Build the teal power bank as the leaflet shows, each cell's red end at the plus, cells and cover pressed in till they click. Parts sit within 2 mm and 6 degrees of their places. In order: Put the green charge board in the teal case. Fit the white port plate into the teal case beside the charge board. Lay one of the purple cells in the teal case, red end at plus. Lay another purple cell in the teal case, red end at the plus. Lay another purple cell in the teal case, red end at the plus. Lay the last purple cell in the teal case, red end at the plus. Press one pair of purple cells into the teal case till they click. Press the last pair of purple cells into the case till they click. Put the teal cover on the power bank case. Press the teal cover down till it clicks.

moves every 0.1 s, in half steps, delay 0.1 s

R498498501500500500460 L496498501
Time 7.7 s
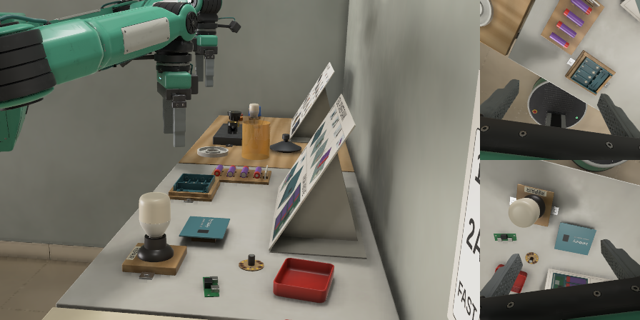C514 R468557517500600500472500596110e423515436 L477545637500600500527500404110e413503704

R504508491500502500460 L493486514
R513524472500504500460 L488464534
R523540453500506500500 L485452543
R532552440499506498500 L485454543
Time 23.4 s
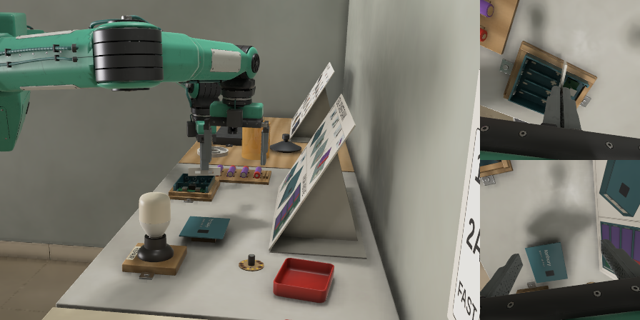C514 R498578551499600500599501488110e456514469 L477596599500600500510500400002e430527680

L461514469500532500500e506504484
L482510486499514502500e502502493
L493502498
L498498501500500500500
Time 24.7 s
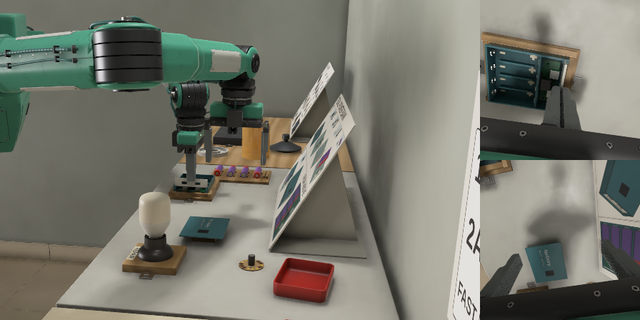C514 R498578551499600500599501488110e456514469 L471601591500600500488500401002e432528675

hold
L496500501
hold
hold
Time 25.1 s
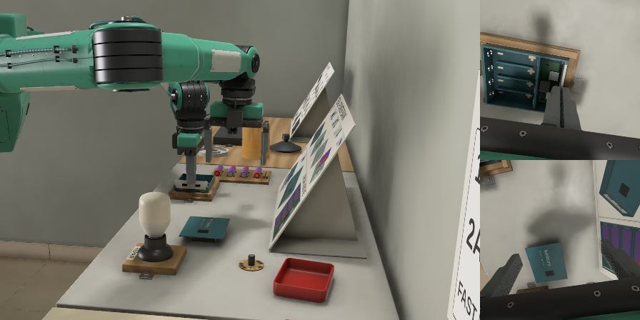C514 R498578551499600500599501488110e456514469 L471602591500600500488500401002e432529675

L499504502
L499512502
L498514501
L498512501
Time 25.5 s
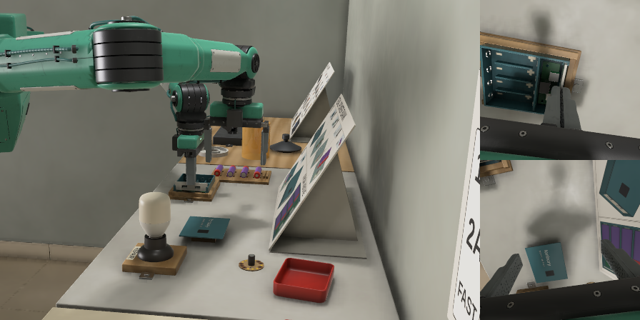C514 R498578551499600500599501488110e456514469 L471604591500600500488500401002e432530675

L499510502
L499506502
L497506503
hold
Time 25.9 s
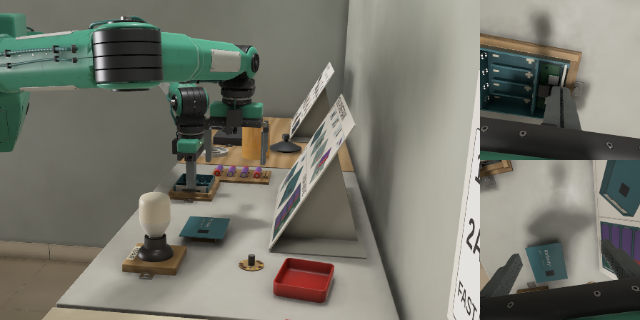C514 R498578551500600500599500488110e456514469 L471605591501600500488500401002e432531675

hold
L496506501501500502510
L496506501501500502507
hold
hold
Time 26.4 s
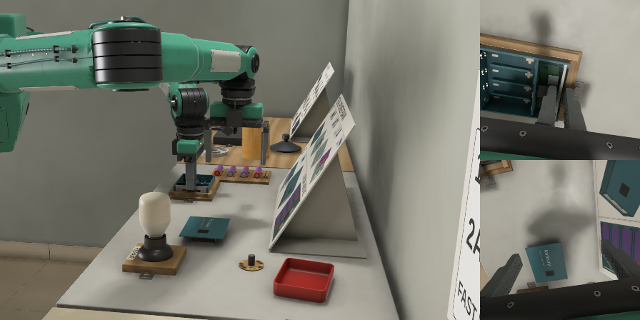C514 R498578551499600500599501488110e456514469 L471606591500600500488500401008e432532675

hold
hold
hold
L499484502
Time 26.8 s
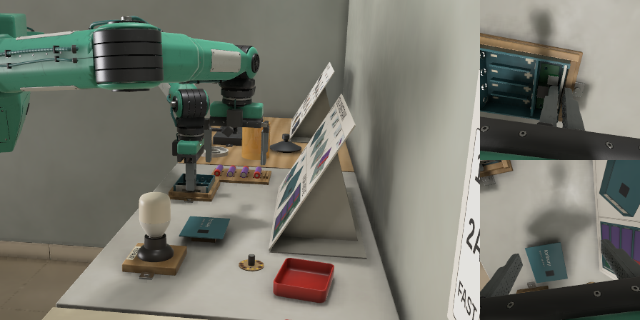C514 R498578551499600500599500488110e456514469 L471606591500600500488500401008e432532674

L501470504500496500500
L507460511500480500500
L516460523500460500500
L531472537499432498500
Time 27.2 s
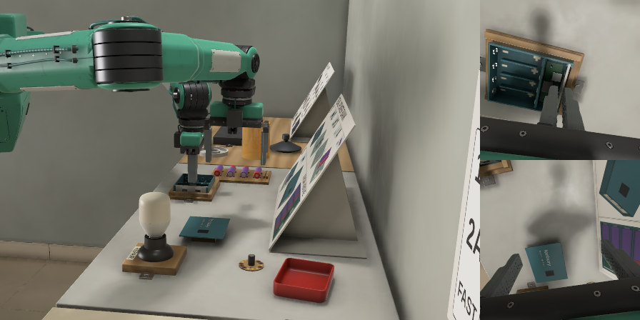C514 R498578551499600500599501488110e456514469 L472600593500600500499500400008e432529675

L540490549499410498500
L545498554500398500500
L548498556500396500540
L545498554499398498540
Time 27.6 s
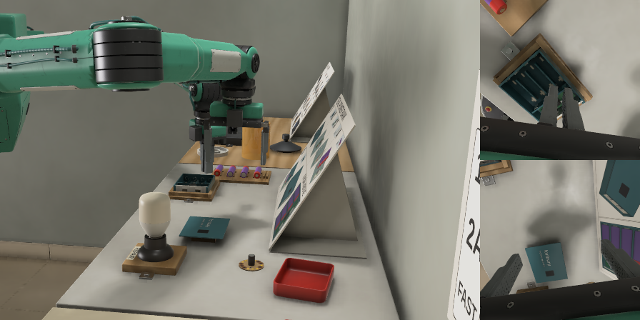C514 R498578552499600500599501488110e456514469 L482598603499600500563500422008e430528680

L545498554501398498540
L545498554501396498540
L545496552499398498500
L545496552499400498500
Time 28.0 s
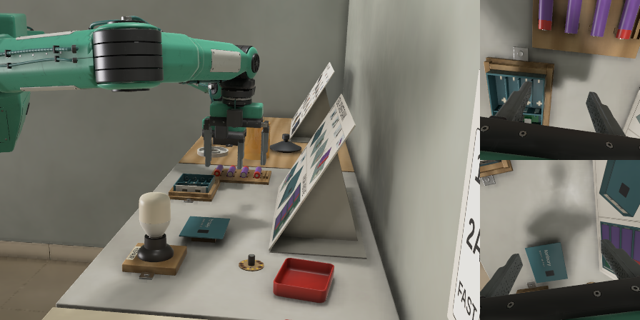C514 R498578551499600500599500488110e456514469 L492598615500600500599500490078e429528683

L545498554499398498500
L545498554499398498500
L545498554501398498500
L545498554501398498500
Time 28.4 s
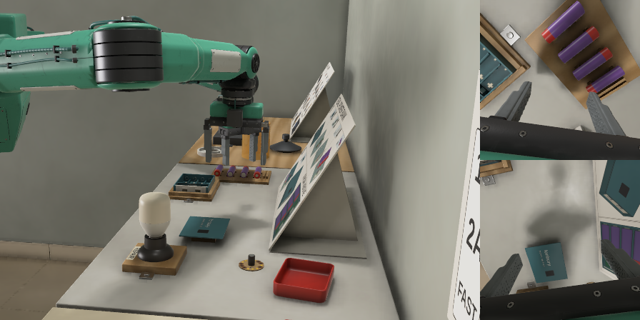C514 R498578551500600500599500488110e456514469 L503598627500600500578501563078e429529683

L543498553499400498500
L534504543499420498500
L525510533500442500500
L513506517502470499500
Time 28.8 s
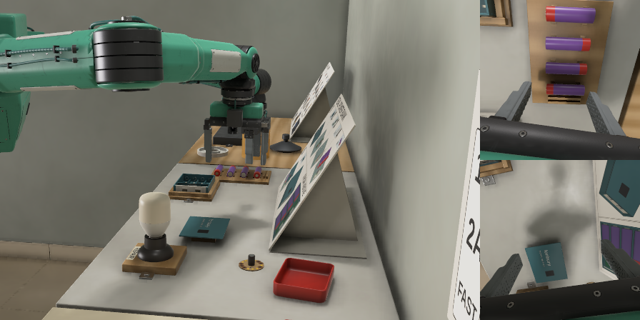C514 R498578552500600500599500488110e456514469 L513600638499600500517501599078e430531680

L502500506501490498500
hold
hold
L504516501500500500500
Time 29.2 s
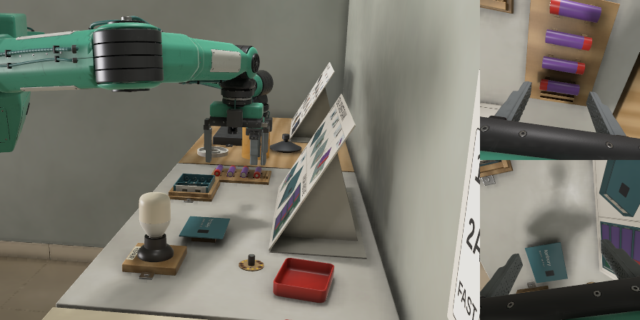C514 R498578551499600500599500488110e455514469 L513600638500600500513500599078e430531680

L510530499
L506532498
L501522502
L497512503
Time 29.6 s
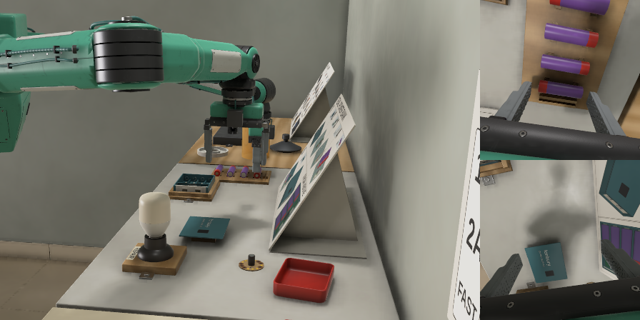C514 R498578551499600500599501488110e456514469 L515606638500600500512500599078e431534677

L496506501
L498502501
hold
hold
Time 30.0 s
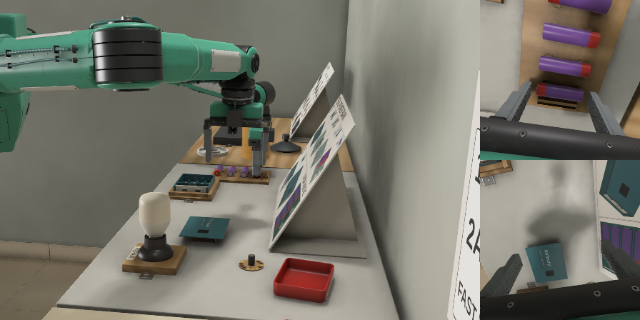C514 R498578551499600500599500488110e456514469 L515608638500600500512500599078e431535677

L496498501500500500460
L496498501500500500460
L498498501500500500460
L498498501499500498490
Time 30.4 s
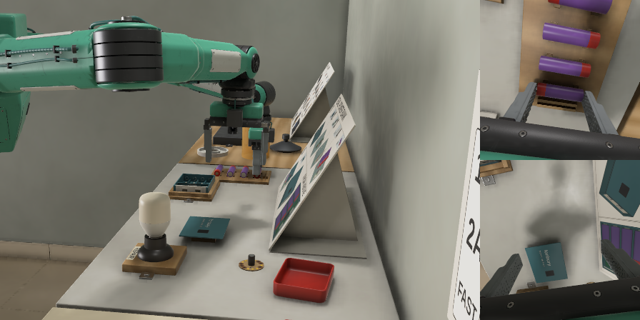C514 R498578551499600500599501488110e456514469 L515608638500600500512500599064e431535677

L496498501499500498490
L496498501500500500490
hold
hold
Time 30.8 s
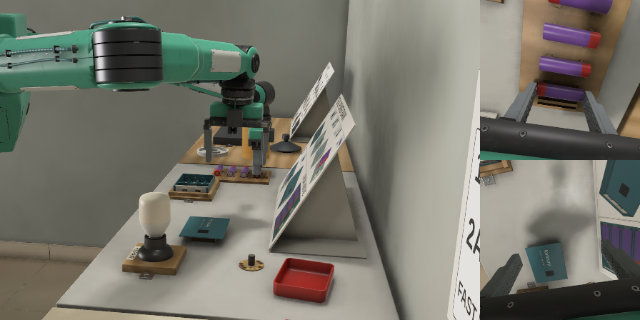C514 R498578551499600500599501488110e456514469 L515608638500600500512500599064e431535677

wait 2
L498486501
L496472501
L493458498
L485450491
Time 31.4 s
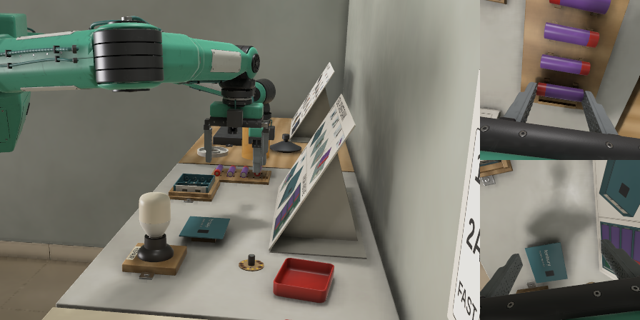C514 R498578551499600500599501488110e456514469 L515605638500600500512500599064e431534677

L466452474e497468513
L445462455
L431478444
L429492442
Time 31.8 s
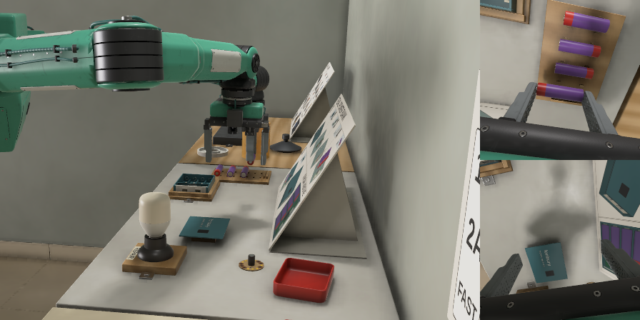C514 R498578551499600500599501488110e456514469 L508595632501600501512499599064e429527682

L428498438499500502500
L428500438
L428500438
L431502442
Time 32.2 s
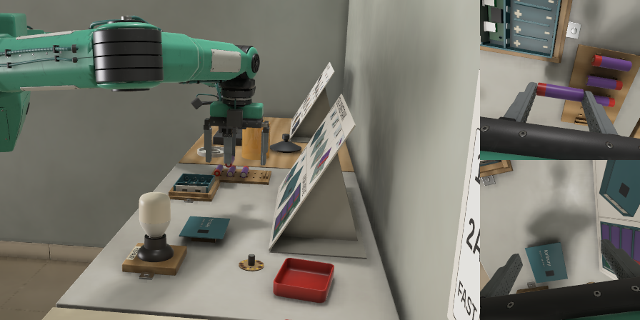C514 R498578551499600500599501488110e456514469 L493595619500600500512500599064e428525685

L447508456
L466514472
L482510488
L491502498
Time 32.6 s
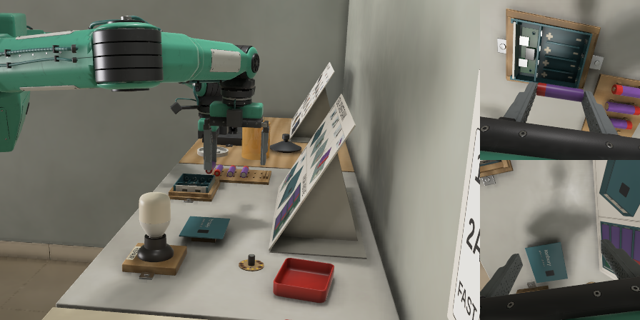C514 R498578551499600500599501488110e456514469 L482596608500600500512500599064e428526684

L496498501
hold
L498500501
L498512501
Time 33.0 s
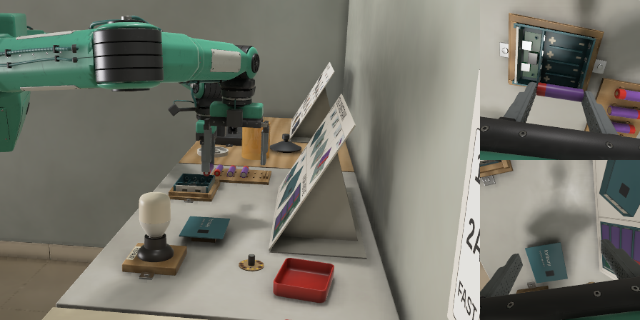C514 R498578552499600500599501488110e456514469 L481597608500600500512500599064e428526684

L498524501
L497524503
L497518503
L498514501
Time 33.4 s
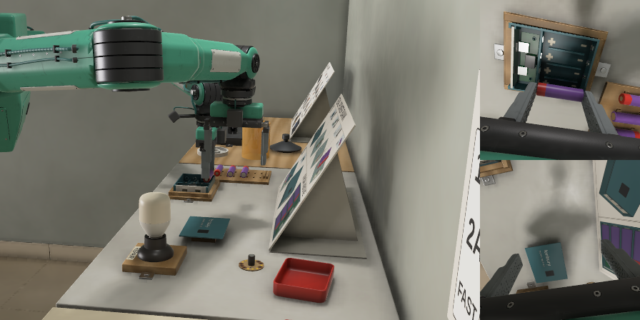C514 R498578551499600500599501488110e456514469 L481602608500600500512500599064e429529684

L498510501
L498504501
L498502501
hold
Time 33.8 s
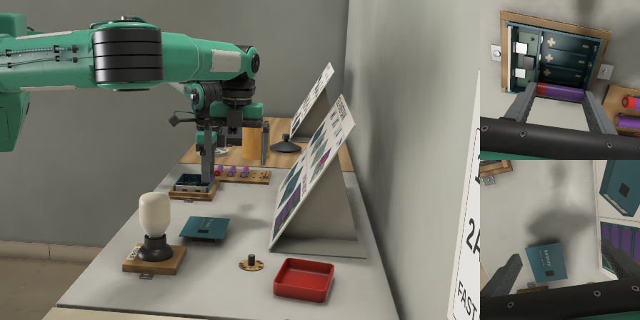C514 R498578551499600500599501488110e456514469 L481604608500600500512500599064e429530684

hold
hold
L497498503500500500510
L497498503500500500508
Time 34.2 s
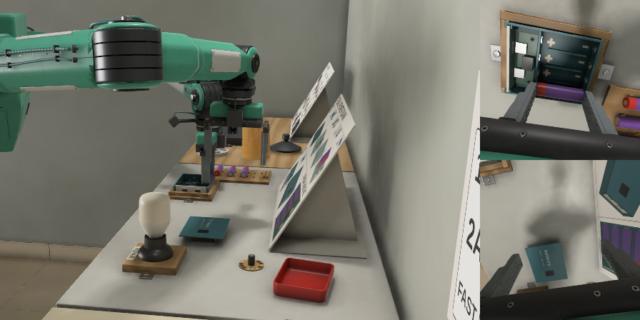C514 R498578551499600500599501488110e456514469 L481604608500600500512500599064e429530683

hold
L498498501
hold
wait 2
L498488501
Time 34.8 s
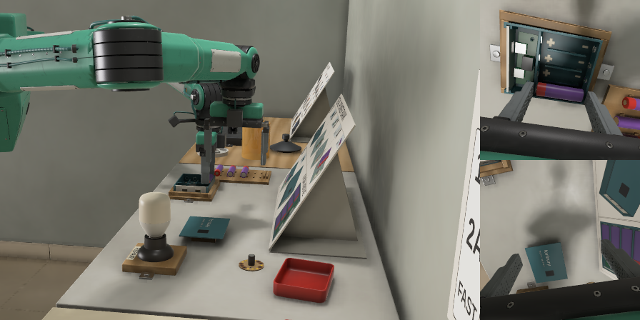C514 R498578551499600500599501488110e456514469 L481604608500600500512500599072e429530683

L499476502
L506468513
L518468528
L534480551
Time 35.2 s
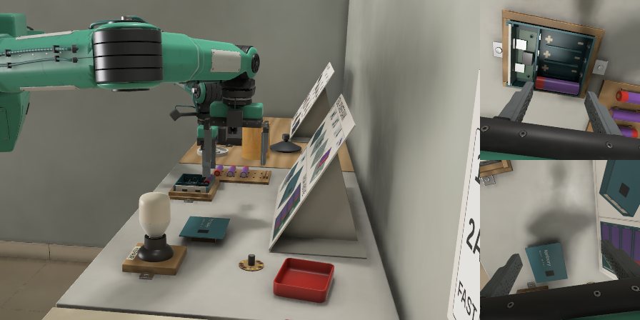C514 R498578551499600500599501488110e456514469 L482599610500600500513500599072e428528684

L545494569500500500506
L551498577
L552498579499500498500
L551498577
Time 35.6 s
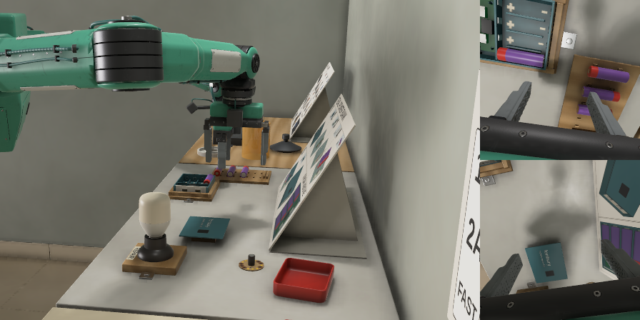C514 R498578552499600500599501488110e456514469 L493598625499600500512500599078e426528688

L548498572
L538504556
L524510537
L511508518
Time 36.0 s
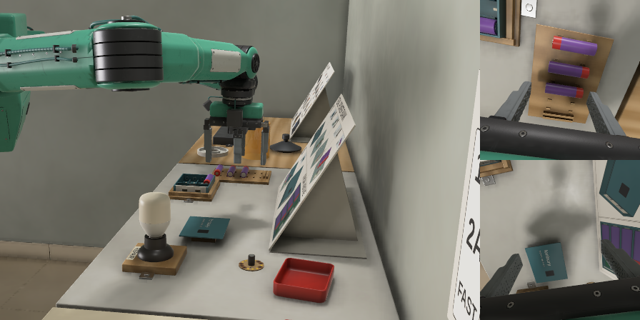C514 R498578552499600500599500488110e456514469 L503599638500600500512500599078e425529690

hold
hold
hold
hold
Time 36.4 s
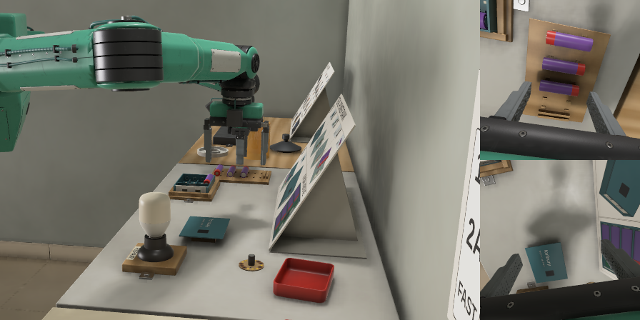C514 R498578551499600500599500488110e456514469 L504600640500600500513500599078e425530690

L505514503
L513530503500502500500
L508532500
L502522499
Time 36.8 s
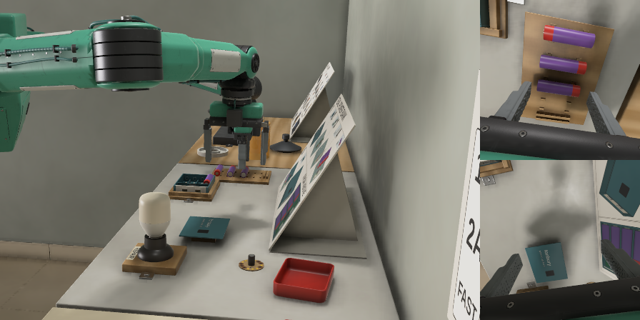C514 R498578551499600500599500488110e456514469 L506604640500600500513500599078e426532688

L498512501
L496506501
hold
hold
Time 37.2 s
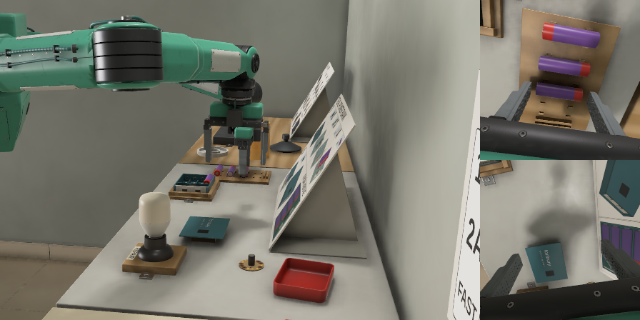C514 R498578552499600500599500488110e456514469 L506607640500600500513500599078e427534687

L498498501500500500460
L498498501500500500460
L496498501500500500460
L497498503500500500490
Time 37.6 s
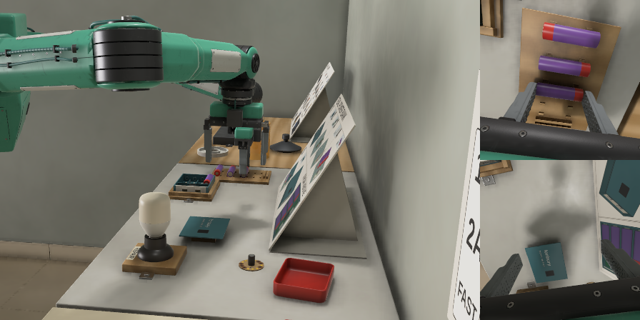C514 R498578551499600500599501488110e456514469 L506607640500600500513500599064e427534687

L497498503500500500490
L498498501500500500490
hold
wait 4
L496486501
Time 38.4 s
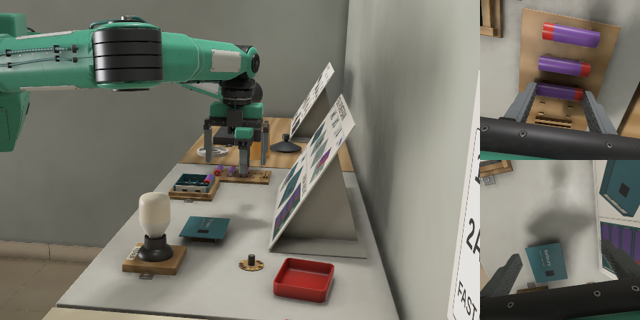C514 R498578551499600500599501488110e456514469 L506607640500600500513500599064e427534687

L496472501499502498500
L493456496499514498500
L487446489500532500500
L476452479501560502500
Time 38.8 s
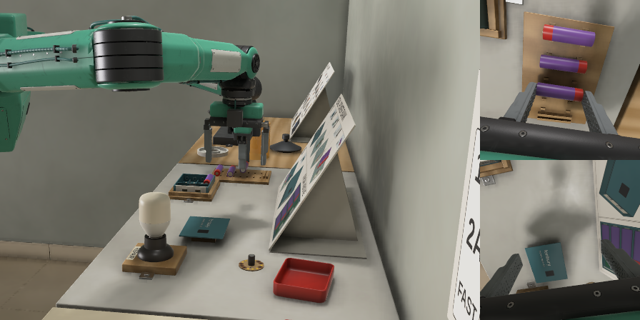C514 R498578552499600500599501488110e456514469 L505602639500600500518500598064e426531688

L468464471501588502500
L464482466500600500500e497488505
L464492466498602501500e499492502
L464496466499602502500
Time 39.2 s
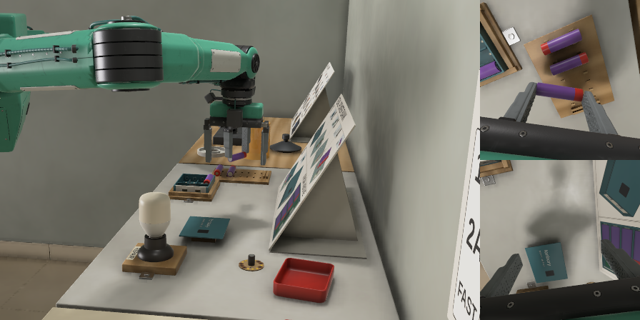C514 R498578551499600500599501488110e456514469 L499595633501600500571499571064e425526690

L464498464501602502500
L462500465501602502500
L462500467501602502500
L464498466498604501500
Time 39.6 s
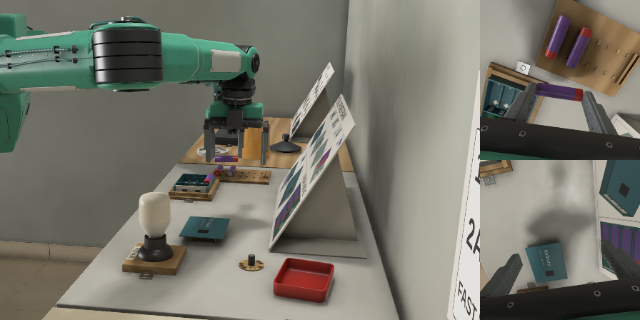C514 R498578551499600500599501488110e456514469 L492594625500600500600500500064e425526690

L464498466498604501500
L464498466501602502500
L464500464501602502500e507494488
L462500465500604500500e506494490
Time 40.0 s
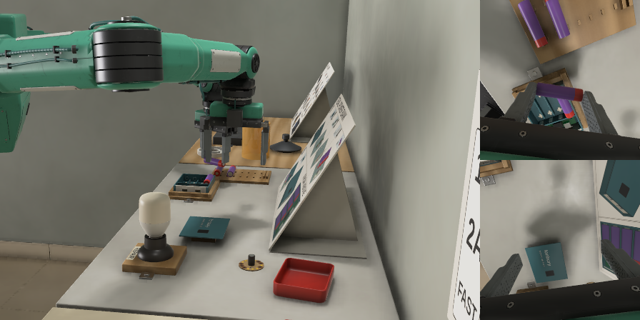C514 R498578552499600500599501488110e456514469 L484594618500600500570500429064e426526690

L465500468500598500500
L470508473499584502500
L476512479499566502500
L485508490500538500500
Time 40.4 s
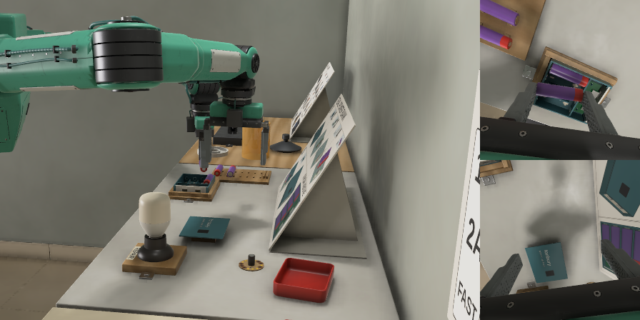C514 R498578551499600500599501488110e456514469 L477595610500600500505500400064e427526688

hold
L498498501
hold
L498500501
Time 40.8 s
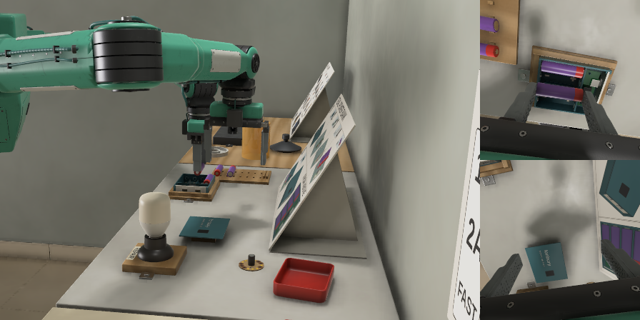C514 R498578552499600500599501488110e456514469 L475597608500600500488500401064e427527687

L501512502
L501526502
L499526502
L498520501
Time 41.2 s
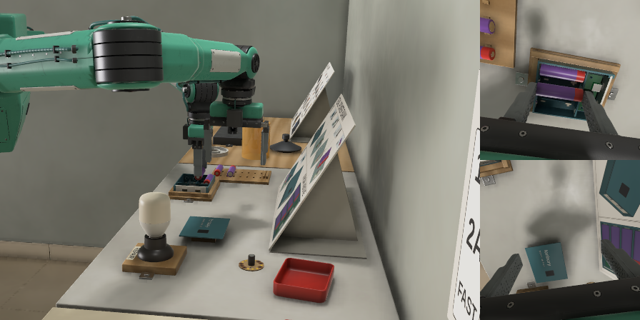C514 R498578551499600500599501488110e456514469 L476601608500600500488500401064e427528687

L498514501
L498508501
L498504501
L498502501
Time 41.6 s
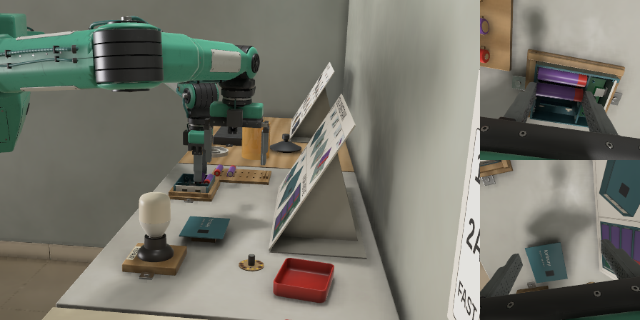C514 R498578551499600500599501488110e456514469 L476604608500600500488500401064e427530686

L497500503
hold
hold
L498498501
L498498501500500500510
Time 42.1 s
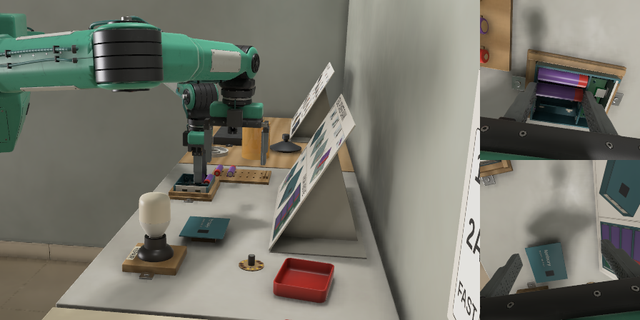C514 R498578551499600500599501488110e456514469 L476604608500600500488500401064e427531687

L498498501500500500508
hold
hold
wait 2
L498488501
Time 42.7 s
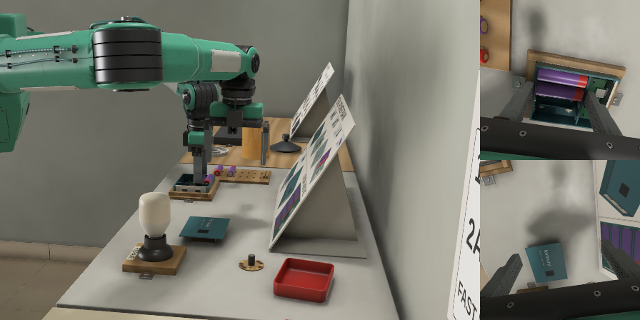C514 R498578551499600500599501488110e456514469 L476604608500600500488500401072e427531686

L499478502500496500500
L503470510500476500500
L507470519499450498500
L512480530499426498500
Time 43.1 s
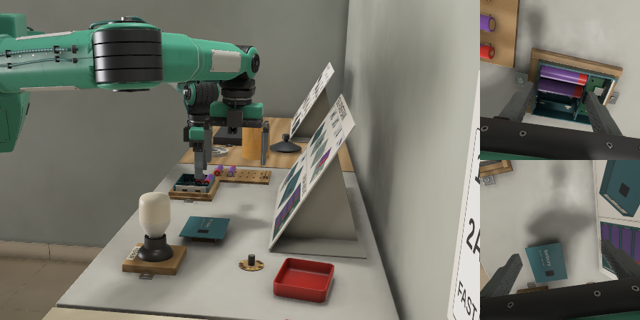C514 R498578551499600500599501488110e456514469 L477599610500600500501500400072e427528688

L516492535500410500500
L518498537500402500500
L518498537500400500506
L518498537499400498500
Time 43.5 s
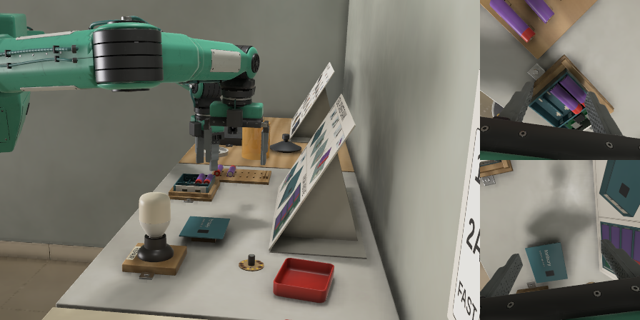C514 R498578552499600500599501488110e456514469 L481598617500600500565500424072e425528691

L518498537499400498500
L518498537499402498500e494498510
L518498537500402500500
L518498537500402500500
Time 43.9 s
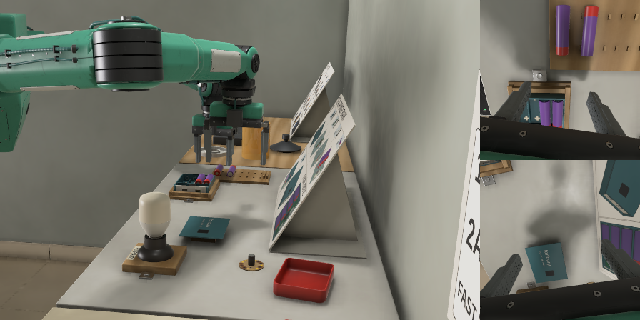C514 R498578552499600500599500488110e456514469 L485598624500600500598500481078e423528694

L518500537501400498500
L518498537501402498500
L516496537499402498500
L518498537500402500500
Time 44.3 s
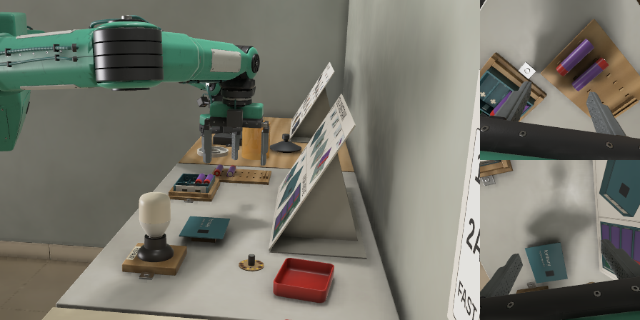C514 R498578551499600500599501488110e456514469 L490598633500600500579500561078e421529697

L517500535500402500500
L514506529499416498500
L511510526501434498500
L506506515502464499500
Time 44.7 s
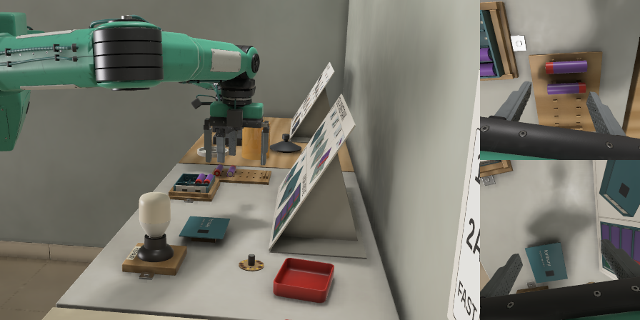C514 R498578552499600500599501488110e456513469 L493599639500600500528501596078e421530698

hold
hold
hold
L504516501
